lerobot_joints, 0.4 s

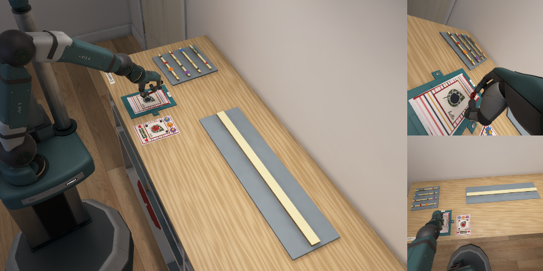R joints -97 13 117 13 0, -19 517 52, 0 1 -100, -13 99 1, 10, tips 18 28 107, 18 64 108, 7 44 68. Torso joints 470. Base. Camera 1059 29 1063, -57 38 -73, 56 83 0
{"j1.pos": -97.0, "j2.pos": 12.7, "j3.pos": 116.8, "j4.pos": 13.1, "j5.pos": -0.2, "grip.pos": 11, "thumb_x.pos": 17.6, "thumb_y.pos": 28.4, "thumb_z.pos": 106.9, "index_x.pos": 17.6, "index_y.pos": 63.8, "index_z.pos": 107.8, "middle_x.pos": 6.6, "middle_y.pos": 43.8, "middle_z.pos": 68.3, "t1.pos": 470.4, "forward.pos": 0.0, "left.pos": 0.0, "turn_left.pos": 0.0}

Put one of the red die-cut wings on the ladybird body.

{"j1.pos": -97.2, "j2.pos": 12.7, "j3.pos": 116.8, "j4.pos": 13.1, "j5.pos": -0.1, "grip.pos": 8, "thumb_x.pos": 17.4, "thumb_y.pos": 29.9, "thumb_z.pos": 106.1, "index_x.pos": 17.8, "index_y.pos": 61.3, "index_z.pos": 106.9, "middle_x.pos": 6.5, "middle_y.pos": 43.8, "middle_z.pos": 68.9, "t1.pos": 470.4, "forward.pos": 62.2, "left.pos": 5.8, "turn_left.pos": 11.3}
